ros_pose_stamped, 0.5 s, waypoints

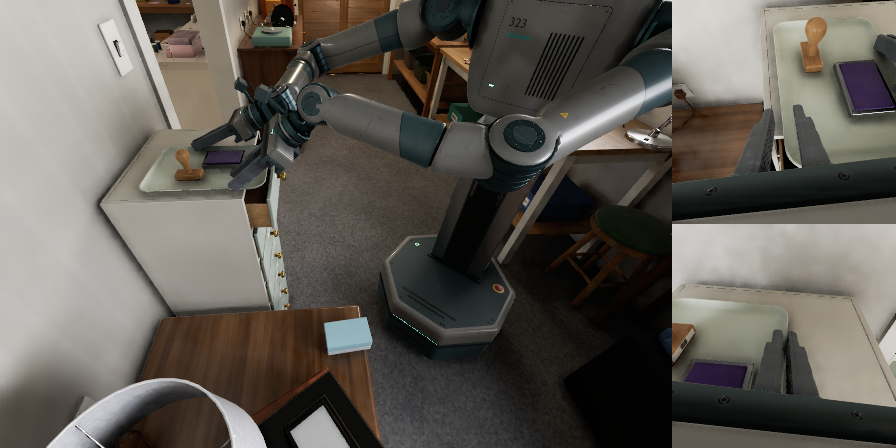R 640 -631 420, 68 -62 -40, -70 -71 -8, 6. L 683 -397 435, 47 -58 -67, -70 -70 11, 26. Camera 969 132 833, -56 -46 -69, -65 76 2
right_pose: {position: {x: 0.6405, y: -0.6308, z: 0.4196}, orientation: {x: 0.765, y: -0.338, z: 0.519, w: 0.175}}
right_gripper: {position: 0.0063}
left_pose: {position: {x: 0.6826, y: -0.3965, z: 0.4353}, orientation: {x: 0.851, y: -0.329, z: 0.356, w: 0.200}}
left_gripper: {position: 0.0255}

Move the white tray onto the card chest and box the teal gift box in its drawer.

right_pose: {position: {x: 0.6568, y: -0.6630, z: 0.4190}, orientation: {x: 0.769, y: -0.337, z: 0.513, w: 0.180}}
right_gripper: {position: 0.0000}
left_pose: {position: {x: 0.6559, y: -0.2937, z: 0.4713}, orientation: {x: 0.866, y: -0.333, z: 0.336, w: 0.162}}
left_gripper: {position: 0.0336}
